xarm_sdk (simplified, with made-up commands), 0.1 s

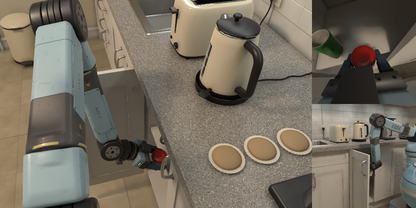R 472 386 587, 82 -9 -57, -10 -99 0, 65. Camera 246 -204 1489, 23 68 -69, 96 -29 3
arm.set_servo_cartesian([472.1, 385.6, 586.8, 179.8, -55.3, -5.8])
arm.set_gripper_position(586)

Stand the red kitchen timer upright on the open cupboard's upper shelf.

arm.set_servo_cartesian([515.1, 381.4, 580.5, 180.0, -55.3, -5.8])
arm.set_gripper_position(497)
